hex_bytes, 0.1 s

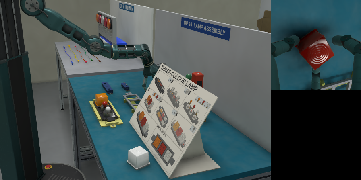R 126 571 1538, 30 93 -22, -15 -19 -97, 76, tips 0 -46 152, 40 23 152, -40 23 152. Base. Camera 608, 0 35 94, 100 -1 0

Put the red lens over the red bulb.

8008008008008008009388008348007F37FA80082D7E6800800800800
